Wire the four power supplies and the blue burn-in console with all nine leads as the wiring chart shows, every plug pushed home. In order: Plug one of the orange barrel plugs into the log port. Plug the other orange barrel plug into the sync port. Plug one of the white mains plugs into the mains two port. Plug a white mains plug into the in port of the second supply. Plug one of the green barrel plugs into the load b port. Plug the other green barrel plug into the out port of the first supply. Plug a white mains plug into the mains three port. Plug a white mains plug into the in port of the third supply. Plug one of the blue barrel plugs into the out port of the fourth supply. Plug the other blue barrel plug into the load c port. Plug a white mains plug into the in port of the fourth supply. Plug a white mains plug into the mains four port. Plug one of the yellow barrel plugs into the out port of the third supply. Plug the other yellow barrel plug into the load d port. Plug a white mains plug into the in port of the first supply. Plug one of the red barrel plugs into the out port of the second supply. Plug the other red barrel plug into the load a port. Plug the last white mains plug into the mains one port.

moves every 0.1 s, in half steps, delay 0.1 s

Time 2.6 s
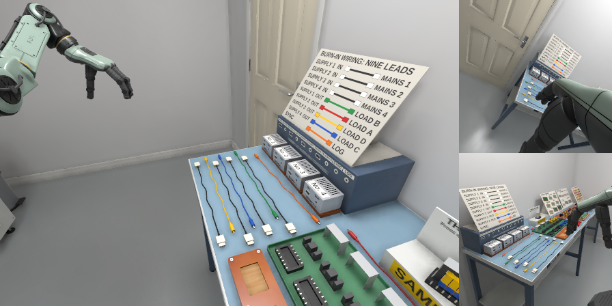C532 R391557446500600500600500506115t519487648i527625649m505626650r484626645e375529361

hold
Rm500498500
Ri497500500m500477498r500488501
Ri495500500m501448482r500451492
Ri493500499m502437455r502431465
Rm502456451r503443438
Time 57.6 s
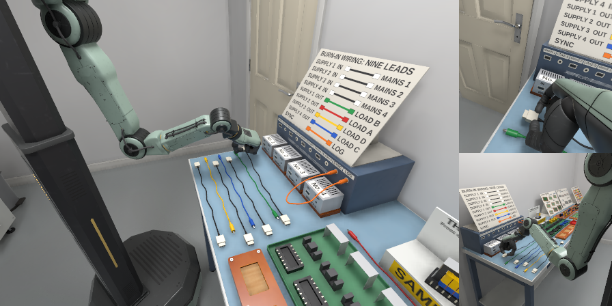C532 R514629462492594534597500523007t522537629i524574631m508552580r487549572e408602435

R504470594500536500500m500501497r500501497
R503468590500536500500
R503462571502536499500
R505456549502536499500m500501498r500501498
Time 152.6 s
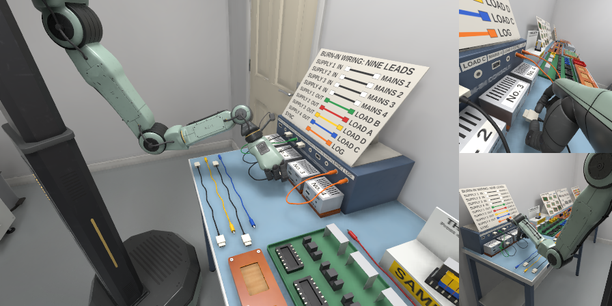C532 R542629411533594510528501404007t522538629i524574631m508553577r486551568e427598436

hold
R510500505497500500500
R518502508496500501500
R516502507
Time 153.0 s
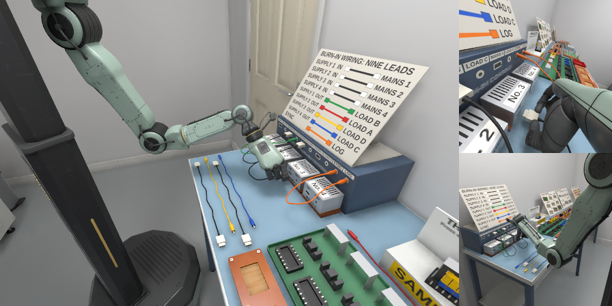C532 R543629412533594509528499404007t522538629i524574631m508554576r486552568e427598436

R513500502
R510498502
R507498502500502500500
R508498503500506500500
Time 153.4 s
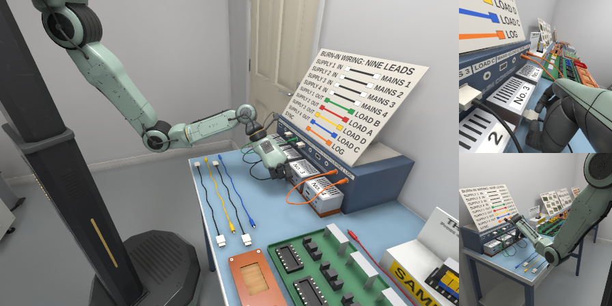C532 R545629412533594508528499404007t522538629i524574631m508554576r486552568e430596436

R508498503500508500500
R508498503
hold
hold
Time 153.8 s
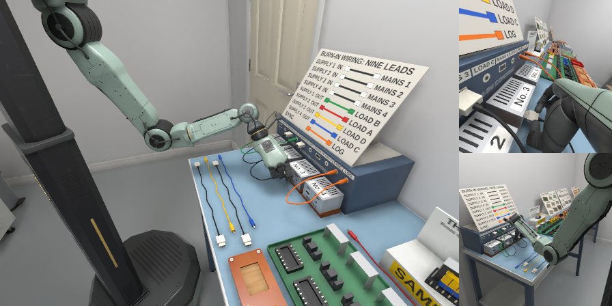C532 R546629412533594507524499403007t521538628i524574631m508554576r486552568e432595437

R511500507500504500500
R515502511500508500500
R519502513500508500500
R519502513500506500500
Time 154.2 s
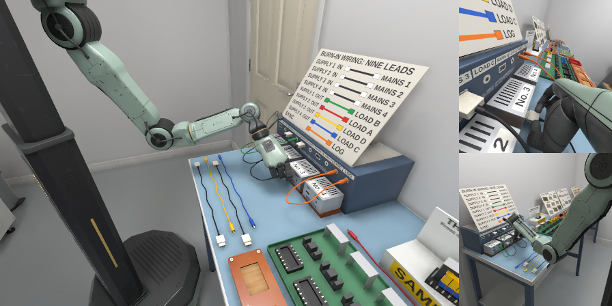C532 R547629413533594506520499402007t520538628i524574631m508554576r486552568e434594437

R519500513
R518498511502502499500
R515502508
R513502510
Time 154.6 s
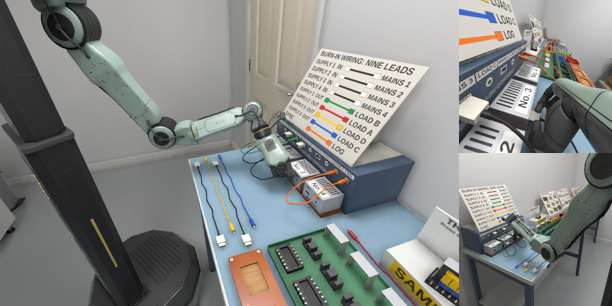C532 R548629413534594505516499401007t518538628i524575632m508554576r486552568e436593438

R515502511
R518500511
R512500508500496500500
R510500505500494500500
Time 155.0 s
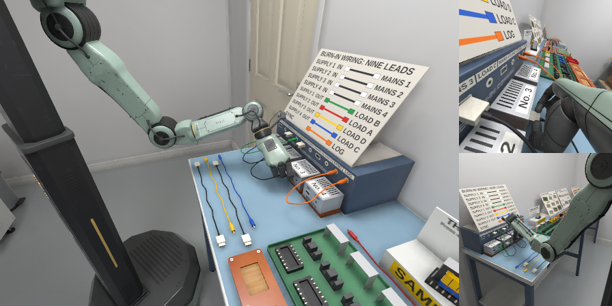C532 R548629413534594505516499401007t518539628i524575632m508554576r486552568e436593438

R507500505
hold
hold
R504500505t503511495i502487493
R498498501t500501500i500499500
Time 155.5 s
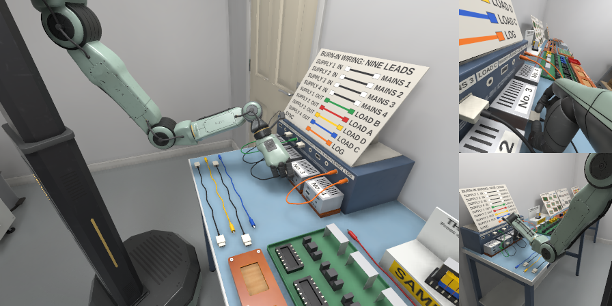C532 R548629413533594506518500402007t519538628i524575632m508554576r486552568e435593438

Rt500499500i500501500
R497496500
R487484498t500499500i500500499
R478472493t500498500i500500499
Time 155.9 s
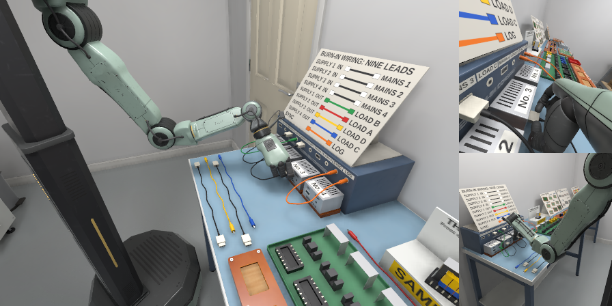C532 R548628413533594506519500402009t518537628i524577632m508554576r486552568e435594438

R469462485500506500500t501495500i500504499m500500501r500499501
R461454476500514500500t502497500m500499506r500498505
R463448466500524500500t503498501m500500507r500497508
R470446459500532500500m500500507r500497508
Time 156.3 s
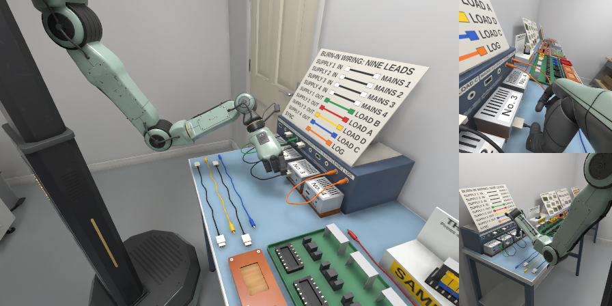C532 R540619409534594503511500401014t520533628i524580631m508553580r487550571e432595437

R472458455498538501500m500500507r500499506
R470478452498538501500t501500500m500499506
R469496448500538500500r500500502
R464510446500538500500
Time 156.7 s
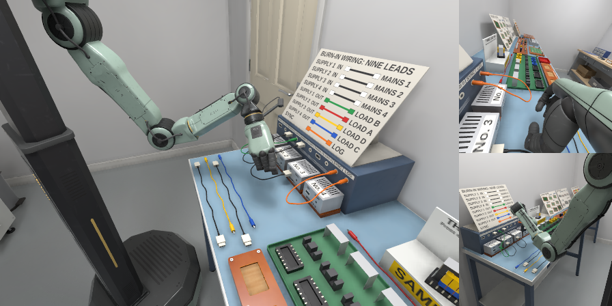C532 R534611398535594494484499401015t522533629i524580631m508553589r487549579e435593436

R463516445500538500500i499499500r500500501
R463518445500538500500
R466518448498538501500
R465520451498538501500
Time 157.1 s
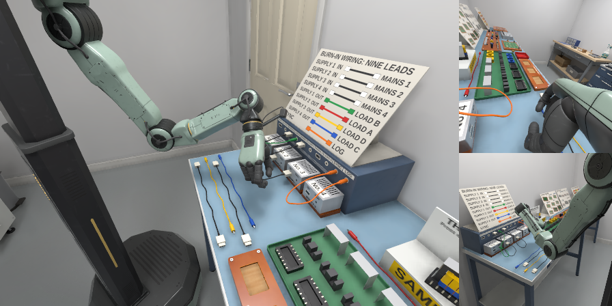C532 R525615385532593484456500410014t522533629i523579631m508553589r487549580e436593432

R465524453500536500500
R466530458500536500500
R467536462500536500500
R470540468500534500500
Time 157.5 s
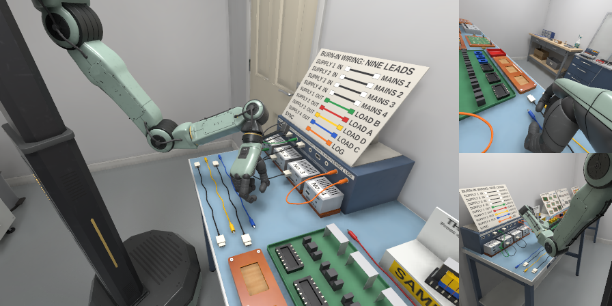C532 R517621375527593476432500427014t522533629i523579631m508553589r487549580e438592429

R475542474498528501500
R482540482498520501500
R489524491500512500500
hold
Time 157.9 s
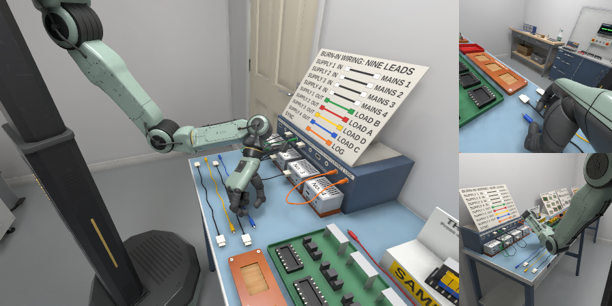C532 R512630370521593471419500441014t522533629i523579631m508553589r487549580e439591426

R500500500
hold
R500502500t500502500i500498500
R501512492500504500500i500498499
R503522485500508500500t501504499i501495498m500500498r500500498
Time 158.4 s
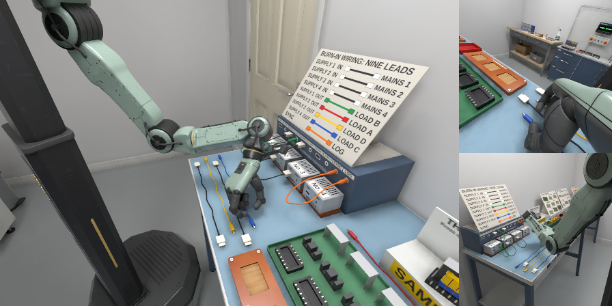C532 R512631369521593470418500442013t522534629i523578631m508553589r487549580e440590426

R503528485500508500500t500500499i500499500m499500500r500499500
R502530490500506500500t500501499i500498499r500500499
R500526494t500499501i500502501r500500501
R499518498t500500501m500500501
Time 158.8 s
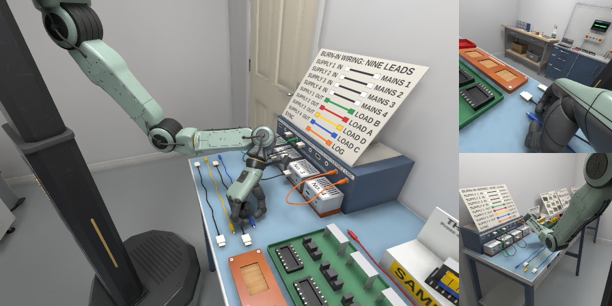C532 R513637366519593469415500447009t522536628i524576630m507552589r487548579e442589424

R500508500
R500502500
hold
hold
Rt500503500i500496500
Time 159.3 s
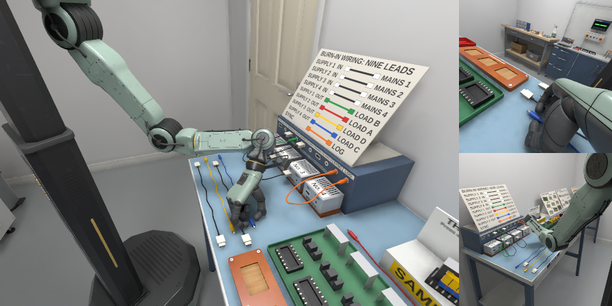C532 R513638366519593469415500447010t522536628i524577631m508552590r487548580e442589424

Rt500505500i500495500
R500502500i501495500
Ri501495500
Ri500495500
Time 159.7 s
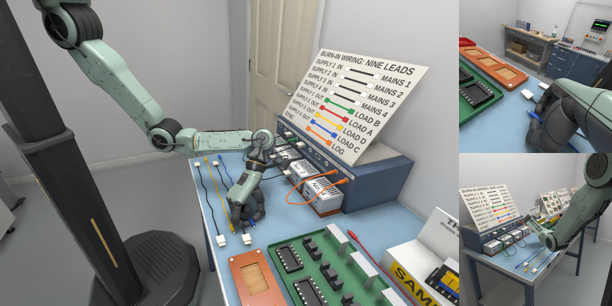C532 R512639366519593469416500447003t523540628i524572631m508552590r487548580e442589424

Ri500495500
Rt500498500i500499499
Rt501508497i502491496m500500498r500500498
Rt501517492i503484490m500500496r500500496
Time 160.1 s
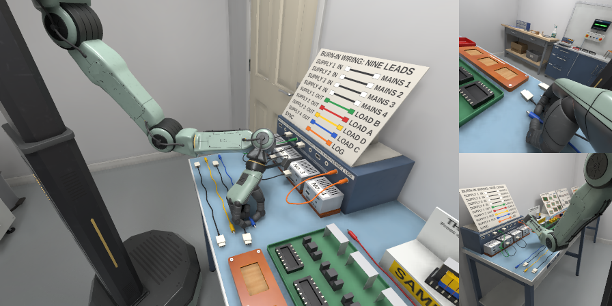C532 R512639366519593469416500447002t523540628i525569630m508552590r487548580e442589424

Rt502523488i504479487
R500490500t502520490i502481489m500500496r500500496
R498472501500496500500t504522488i502479487m500500496r500500497
R498454507500488500500t504519490i503482489m500500496r500500497
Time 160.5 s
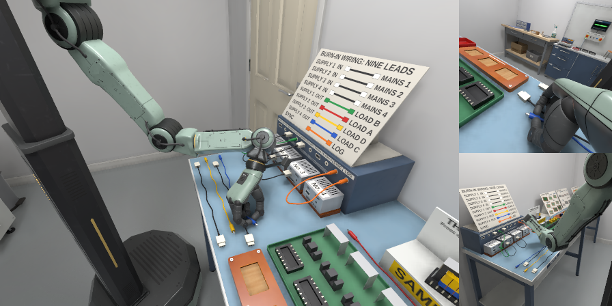C532 R513637366519593469416500446000t521543628i526566630m508553584r487548574e442589424

R496442511501480502500t503515492i502486491m500500496r500501497
R495438515501472502500t503512494i503488493m500500496r500501497
R494438518500468500500t503515492i502486491m501500496r500501497
R497438521500464500500t503518490i499484490m501500497r500501497
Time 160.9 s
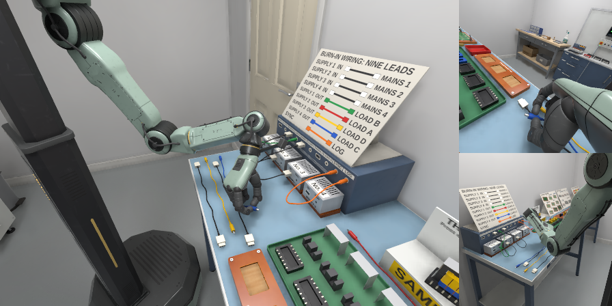C532 R512624369524594474427500432000t521543629i531565630m508553579r487549571e437592426

R500440524501462502500t504520488i497484489m500501498
R503450529501462502500t506522487i502480487m500501498r500502498
R514462535501462502500t506522486i504479485m500501499
R522478541500462503500
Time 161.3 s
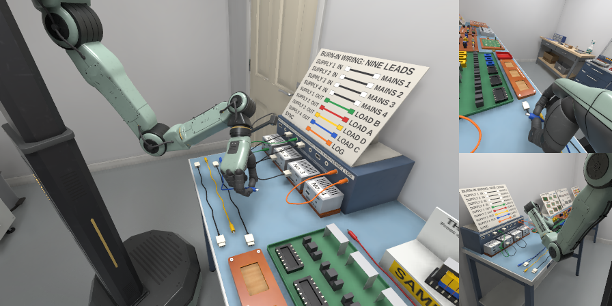C532 R512612375530594483449500414000t520544628i525566631m508554576r486551567e431595428

R530488548498464501500t505521488i504481487
R535494549501464502500t505517491i504484490
R536494551501462502500t504513493i502487492m500501499r500501499
R535496549500462500500i503488493
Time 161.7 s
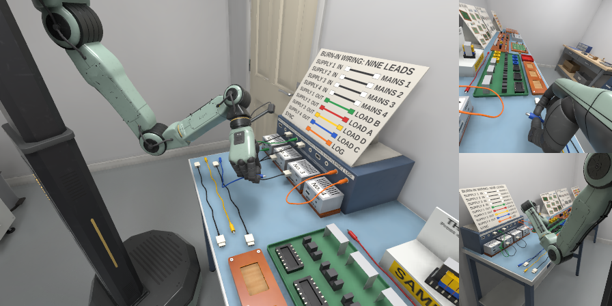C532 R520609386531595492476500403000t521543628i525566631m508554576r486552567e430596431

R533498545500462500500t503512494i500489493
R537510534501462502500t504514492i495489493r500499501
R541526517501462502500t505517491i497486491m500499501
R549546495501464502500t505519489i501483489
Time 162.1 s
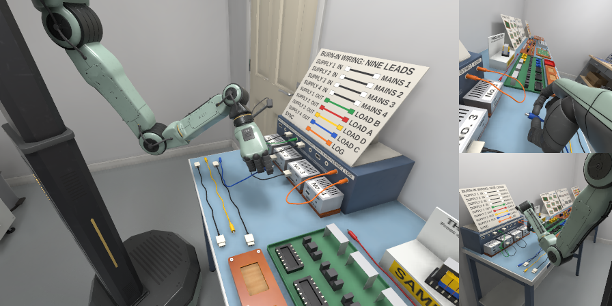C532 R528611396531595501505500400000t521543628i527566631m508555575r487552567e429597433

R557562477502466499500t505521488i503481487
R565564462502472499500t505523486i505479485
R570554450500486497500
R566538438500496497500
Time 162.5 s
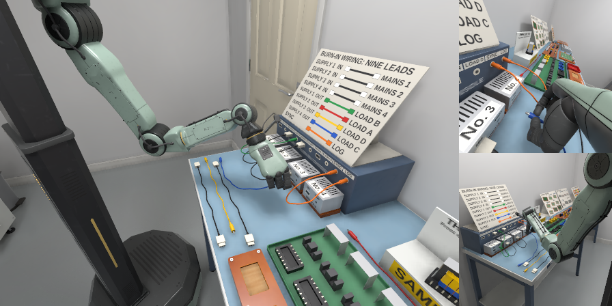C532 R541624390528596509528501404000t522543628i525566631m508554576r486552567e430596429

R551524430t503523487i505478485
R534512429
R522506439
R513502460
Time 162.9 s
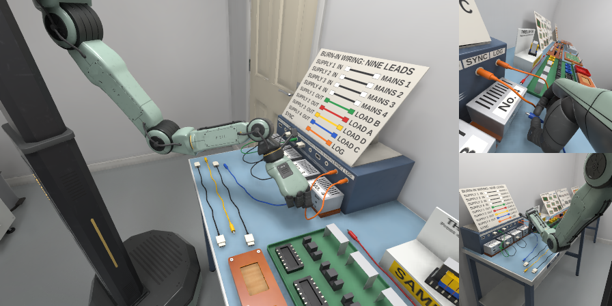C532 R552629376528595510530501405000t522544628i525566631m508554576r486552567e440590422

R506500482
Rt504522488i505478485
Rt503518490i504482488m500501499r500501499
Rt502514493i503485491m500501498r500501498
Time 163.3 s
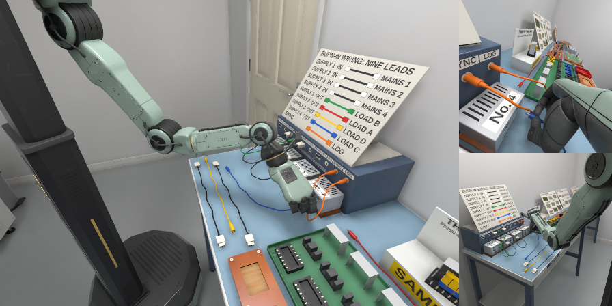C532 R553629373529595509529501404000t522544628i525566632m508554576r486552567e442588420

R506500500498500501500t502511495i503488493r500501499
R518500506495500507500i502488493m500499500
R522500507497500508500r500499501
R518500506498500504500t502513493i500487492m500500501
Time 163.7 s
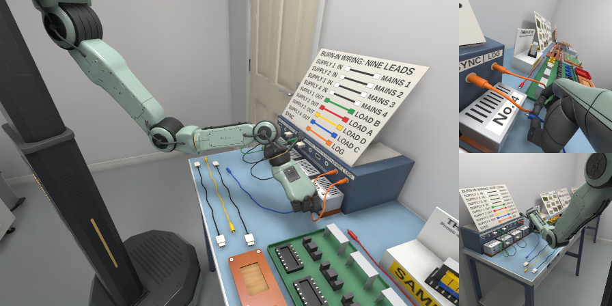C532 R555629373526596508529499404000t521543629i526566632m508554574r486553566e444586420

R510498502t502513494
R506498500t502512494
R507498502i502488493
R508500503
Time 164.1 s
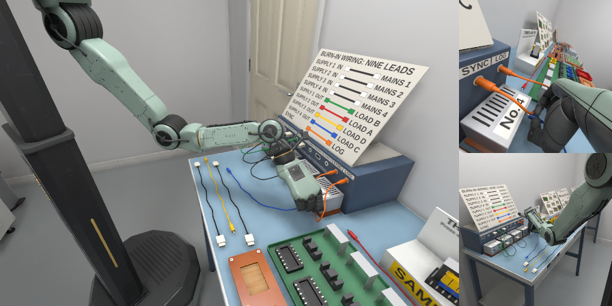C532 R558629374525597507529499404000t521543629i525566632m508554575r486552567e448584420

hold
R505498503t503515493i503485491m500500501
Rt504517491i504483489
R504498502t504519489i504481487
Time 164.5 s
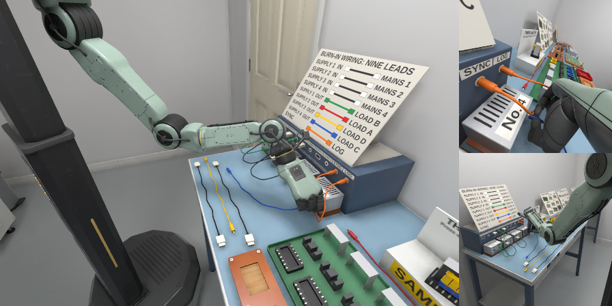C532 R558629374525597507529499404000t521543629i525566632m508554576r486552567e448583420

Rt504521488i504479486
Rt505524486i505477484
R507498505t505525485i505476483
R511498509500502500500
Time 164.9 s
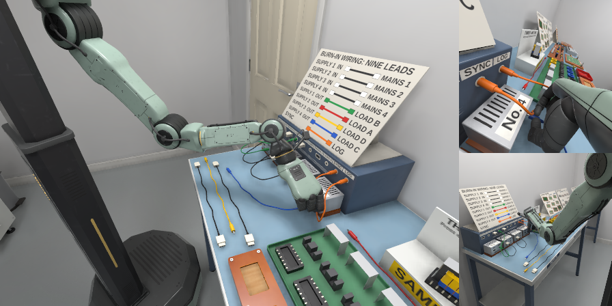C532 R558629374525597507529499404000t521544629i525566632m508554576r486552567e448583420

R515498514500504500500
R520498517500504500500
R523498517500504500500
R523498517
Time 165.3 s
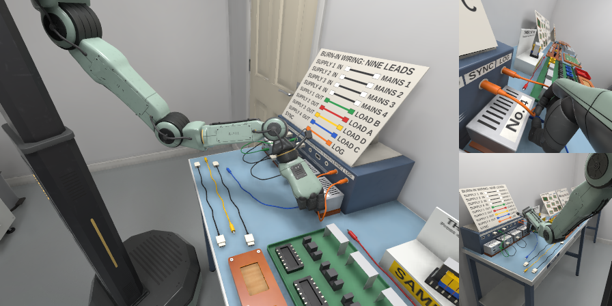C532 R560629375525597506526500403000t520544629i524567632m508554576r486552567e450582421

R520498520
R521498519
R517498514
R511500507
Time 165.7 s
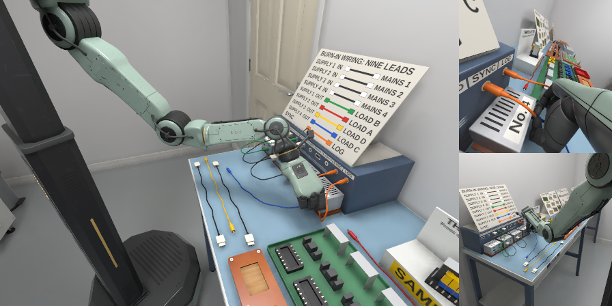C532 R560629375525597506524500403000t519545629i524567633m508554576r486552567e452581421

R508500503499496498500
R507500505
R508500503
hold
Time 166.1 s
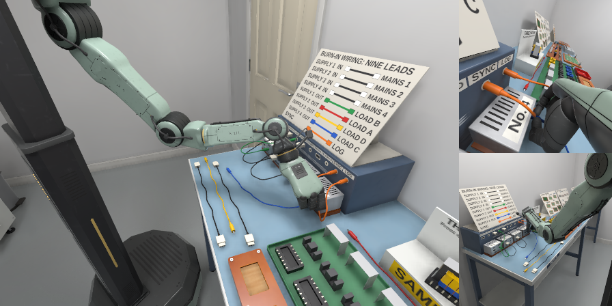C532 R560629375526596506526499403000t520545629i524567632m508554576r486552567e451582421

hold
R503498503t506521487i505477484m500499501r500500501
R498498501t504510493i502489491m500498506r500498506
R500498500t502497498i500504497m500500507r500500508
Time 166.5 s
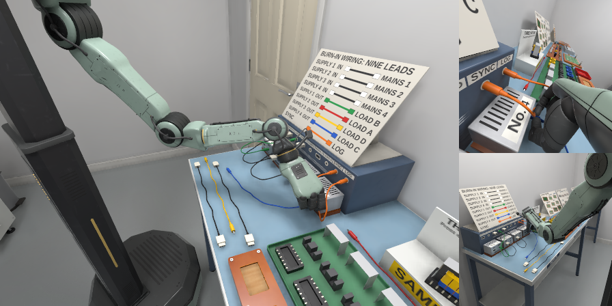C532 R560629375526596506526499403000t520544629i524567632m508554577r487551568e450582421

R497494500t502492499i499509498m500499508r500498510
R487482498t501492501i499510500r500498507
R476474494i499506501m499501504
R464462494500494500500t500498500m499500504
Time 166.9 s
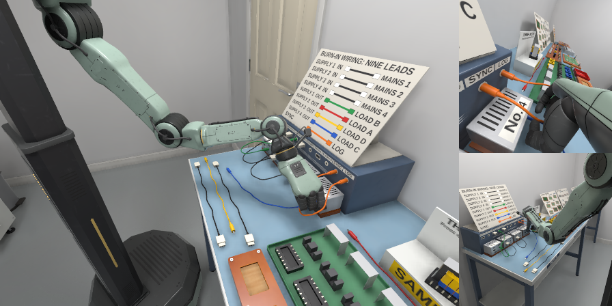C532 R558626374526596506526499403008t522537628i524576630m508552586r487549579e449583421

R455452499500484500500
R451448508503474500500t500501500i500499500
R454444513503468500500
R456448517502464499500r500500501
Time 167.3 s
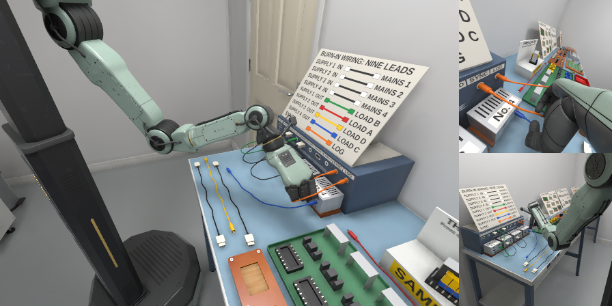C532 R549616376525596510540499409008t522536628i524576631m508552589r486548579e441588420

R454456521503464497500
R453472528503464497500
R449488533503464497500
R449500541505464496500
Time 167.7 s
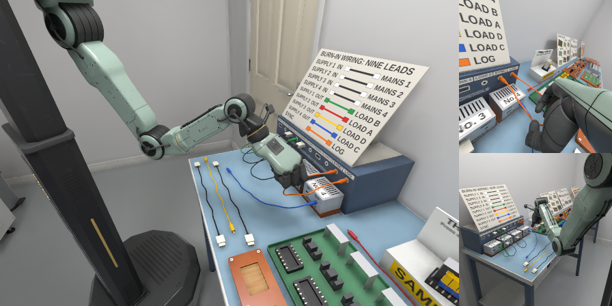C532 R539608382522596517565499424008t522537629i523576631m508552589r486548580e434593419

R454512548503462497500
R459518548503462500500
R459518548503462500500
R457514548504462499500
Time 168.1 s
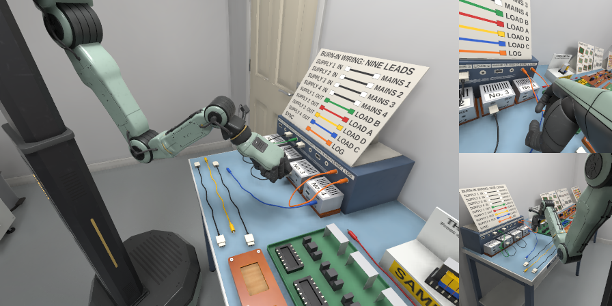C532 R529610392517596524584499445008t522537629i523576631m508552589r486548580e423598421

R455512549504462499500
R455514549504462499500
R458516549504460502500
R458516549504460502500
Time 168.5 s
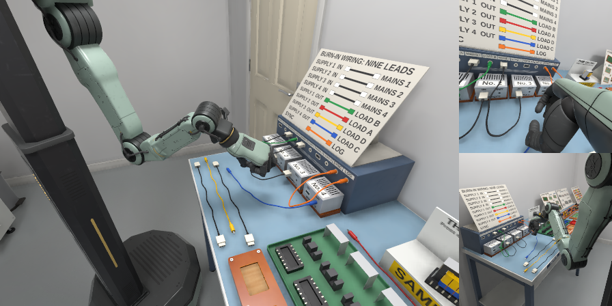C532 R519613404510595530596499471008t522537629i523576631m508552589r486548580e415601423

R457518548504462499500
R457522545504462499500
R457526545504462502500
R458528544504462502500
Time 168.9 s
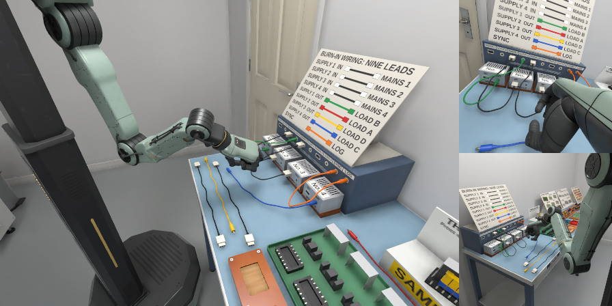C532 R509617414501594533600499501008t522537629i523576631m508552589r486548580e410603425

R458532544504462502500
R460532539504462502500
R462532538504464502500
R468536533503472503500
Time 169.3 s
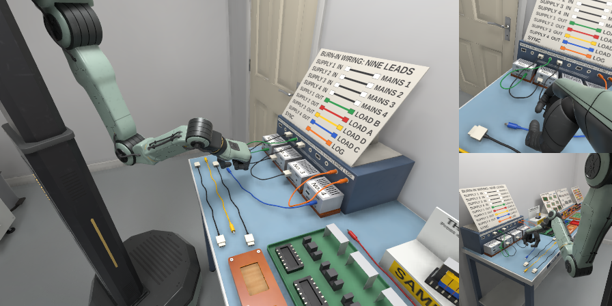C532 R499624424491594534596499529008t522537629i523576631m508552589r486548580e406603427

R477538525501480502500
R489522512501488502500
R497506503
R500500500
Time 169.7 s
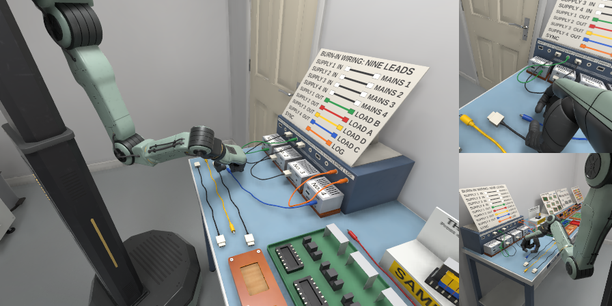C532 R495630428485593533591500542008t522537629i523576631m508552589r486548580e404604428

hold
R498502501
R501510510
R503522519
R503530519
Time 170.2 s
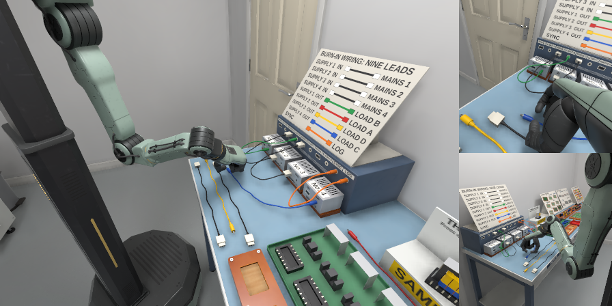C532 R495631429485593533591500541008t522537629i523576631m508552589r486548580e404604429

R502530514
R501526507
R501520502
R500510500
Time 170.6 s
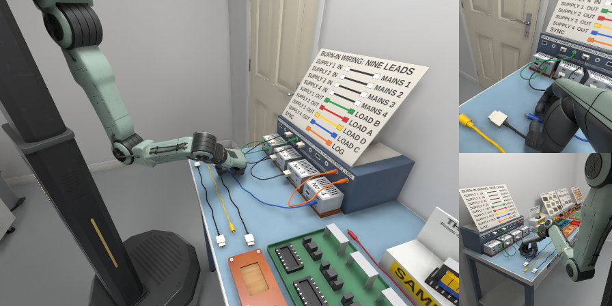C532 R495637432485593533591500542008t522537629i523576631m508552589r486548580e402604430

hold
hold
Rt500502500i501496500
Rt500504500i501495500
Ri501495500
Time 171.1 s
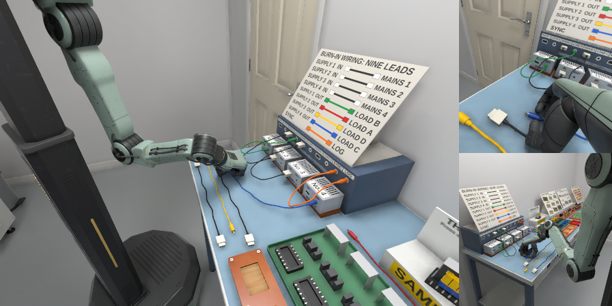C532 R495638432485593533591500541007t522537628i524575631m508552589r486548580e402605430

Ri500495500
Ri500495500
Rt499502500i500495500
Rt500499500i500499499
